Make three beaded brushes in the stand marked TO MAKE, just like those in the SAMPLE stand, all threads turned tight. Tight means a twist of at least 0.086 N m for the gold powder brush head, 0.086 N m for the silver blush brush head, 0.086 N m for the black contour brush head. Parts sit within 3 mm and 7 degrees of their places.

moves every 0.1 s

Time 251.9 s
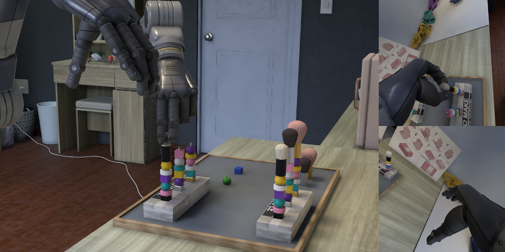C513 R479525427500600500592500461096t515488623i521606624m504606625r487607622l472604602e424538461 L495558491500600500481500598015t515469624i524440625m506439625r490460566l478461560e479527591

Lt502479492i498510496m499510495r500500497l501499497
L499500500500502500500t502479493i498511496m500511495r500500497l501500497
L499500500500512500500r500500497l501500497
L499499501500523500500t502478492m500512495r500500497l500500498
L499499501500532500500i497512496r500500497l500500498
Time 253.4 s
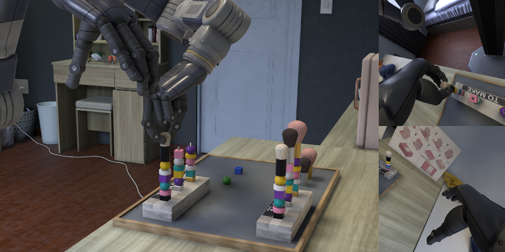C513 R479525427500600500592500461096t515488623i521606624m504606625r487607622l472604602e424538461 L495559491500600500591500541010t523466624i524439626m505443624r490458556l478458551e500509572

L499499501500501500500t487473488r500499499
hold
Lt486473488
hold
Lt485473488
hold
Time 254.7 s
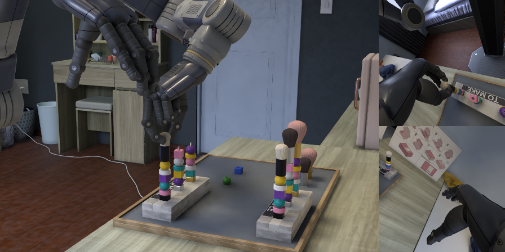C513 R479525427500600500592500461096t515488623i521606624m504606625r487607622l472604602e424538461 L495559491500600500591500541012t524467624i524438626m505443625r490457556l478458551e500509571

L499499501t498503500i499497500m500495500
Lt497506500i500494499m500491500r500501502l500501501
Lt495506500m501491500r500502506l501503503
Lt494504501i500497500m501494501r500501504l500502504
Lr500503504l501501506
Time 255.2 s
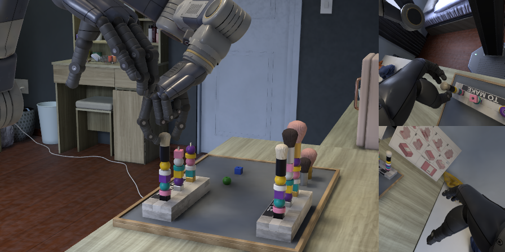C513 R479525427500600500592500461096t515488623i521606624m504606625r487607622l472604602e424538461 L495558491500600500592500540028t518475624i524431625m506432625r490459560l478460553e500509571

Lr500501505l501500505
Lt498499500
Lr500499503l500500502
Lr500500502
Ll500501501
Lr500500501
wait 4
L498499501
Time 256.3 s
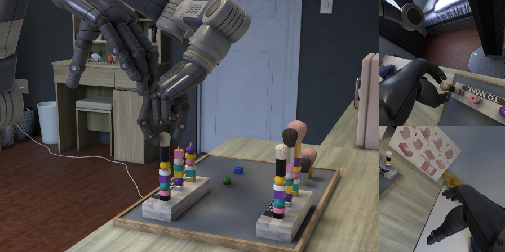C513 R479525427500600500592500461096t515488623i521606624m504606625r487607622l472604602e424538461 L495558491500600500592500540028t515475624i523431626m506431626r490460566l478461559e500509571

L497499502
hold
hold
hold
L499500500t500495500i500506500m500505500
hold
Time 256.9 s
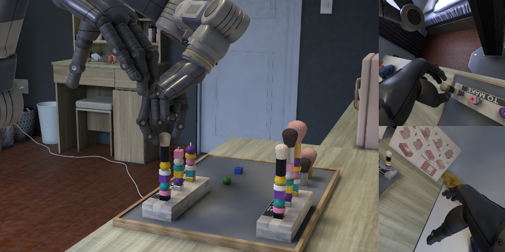C513 R479525427500600500592500461096t515488623i521606624m504606625r487607622l472604602e424538461 L494558491500600500592500540023t515472625i523434626m506434626r490460566l478461559e500509572

Lt500495500i500507500m500506500
Lt500495500i500507500m500506500
Lt500495500i500507500m500506500
Lt500500499i500502499m500503499
Lt501494498i500503498
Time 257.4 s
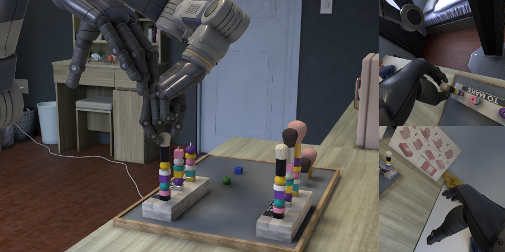C513 R479525427500600500592500461096t515488623i521606624m504606625r487607622l472604602e424538461 L494558491500600500592500540016t515471625i524440626m506440626r490460566l478461559e500509572

Lt501489497i499504498m500503498r500500498l501499498
Lt501485496i499506498m500504498r500500497
Lt501487496l501499497
L499499501500498500500i499507498m500506498r500500497
L499499501500496500500t501489497r500500497l500500498e501498504
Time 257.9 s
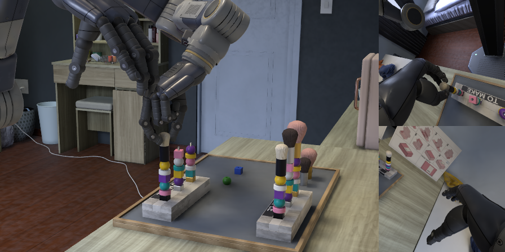C513 R479525427500600500592500461096t515488623i521606624m504606625r487607622l472604602e424538461 L494559491500600500591500542013t515468624i524440626m506439626r490460562l479460556e500509572

L499499501500495500500r500500497l500500498
L499499500500495500500
L499499500500495500500t501488497r500500497l500499498
hold
hold
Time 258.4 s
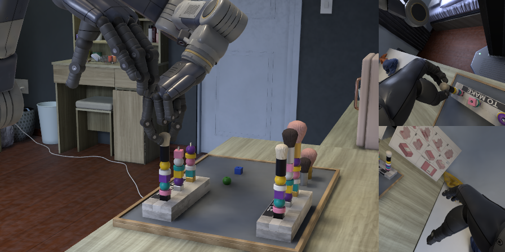C513 R479525427500600500592500461096t515488623i521606624m504606625r487607622l472604602e424538461 L494558491500600500587500549014t515469624i524441626m506440626r490460559l478459553e500509574

Lt501491497i499505498m500504498r500499499l500500499
Lt500497499i500502499m500501499r500499500
Lt500501500i500499500m500499500r500500501l500500501
Lt500502500i500498500m500498500
Lt500503500i500496500m500497500
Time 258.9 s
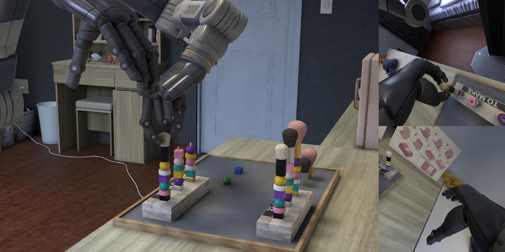C513 R479525427500600500592500461096t515488623i521606624m504606625r487607622l472604602e424538461 L494558491500600500588500548018t515471624i525439626m506438626r490460559l478459554e500509574

Lt500504500i500496500m500496500
Lt500505500i500493500m500494500r500500502l500500502
Lt500502500i499495500r500500504
hold
Lr500499503l500500502
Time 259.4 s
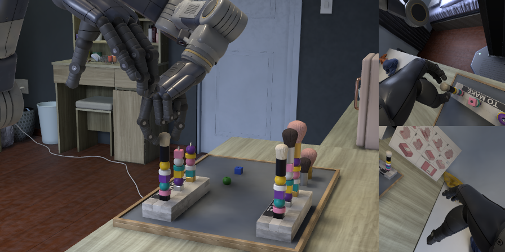C513 R479525427500600500592500461096t515488623i521606624m504606625r487607622l472604602e424538461 L494558491500600500588500548028t515475624i524432625m506431626r490460563l478459556e500509574

Lr500500502
Lr500500502
Lr500500502l501502503
hold
Ll500500501
L499498501t500504500i500496500m500497500l500500501
L500489501t500505500i500495500m500495500
L502480502
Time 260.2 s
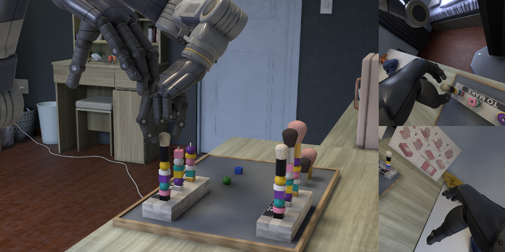C513 R479525427500600500592500461096t515488623i521606624m504606625r487607622l472604602e424538461 L494557491500600500588500548034t515477624i524429626m506429626r490460566l479461560e500508574

L511479507500495500500
L520482513500489500500l500500499
L527489517500485500500
L530496518500483500500e498497522
L531500518500482500500
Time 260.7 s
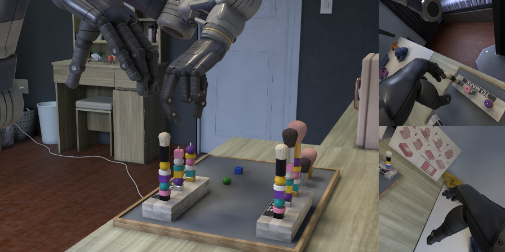C513 R479525427500600500592500461096t515488623i521606624m504606625r487607622l472604602e424538460 L506549498500600500576500565038t515479624i524427626m506426626r490460566l478461559e500506583

L531502518500482500500
L531504518500482499500
L530506518500482499500
L530507518500482500500
L530508518500482500500e495500511
